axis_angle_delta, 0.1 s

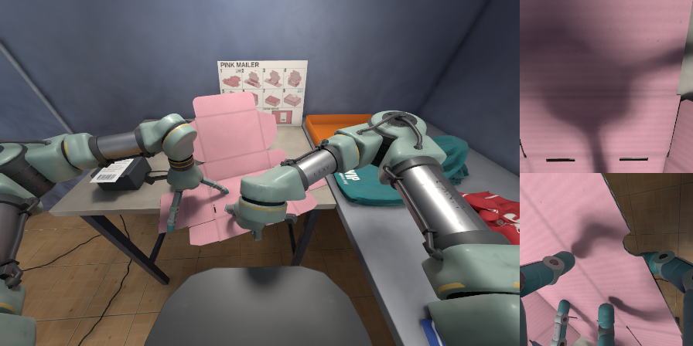R 399 22 864, 44 15 -88, -70 68 -24, 66, tips 0 -42 146, 35 20 146, -35 20 146. L 464 209 856, -2 10 -99, 66 75 6, 142, tips 0 109 127, 96 -55 129, -97 -56 127. Base. Camera 107 -3 1294, 74 -2 -67, -2 -100 0

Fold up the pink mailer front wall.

right position: 0.6 0.4 1.8; rotation: -0.29 0.96 0.00 1.6; gripper: 2.4; thumb: 0.0 2.0 -0.5; index: -2.4 -1.4 -0.8; middle: 2.3 -1.3 -0.8
left position: -0.4 0.6 -1.1; rotation: 0.89 0.46 0.09 4.9; index: 0.0 0.0 0.0; middle: 1.4 0.8 1.0
base: 0.0 0.0 0.0
